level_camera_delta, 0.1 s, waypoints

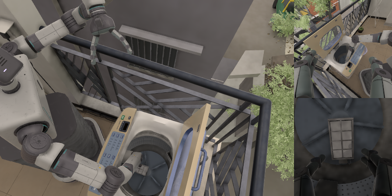R -99 1548 198, 15 98 -11, -34 -6 -94, 89, tips 0 -53 146, 12 53 147, -12 53 147. L -140 636 489, 27 61 -75, -96 16 -22, 126, tips 0 75 145, 12 -74 147, -12 -74 147. Camera 2001, 0 90 43, 100 0 0

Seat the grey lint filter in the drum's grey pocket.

R500530498499500500481t500513500i500488500m500488500 L500500501500500500500
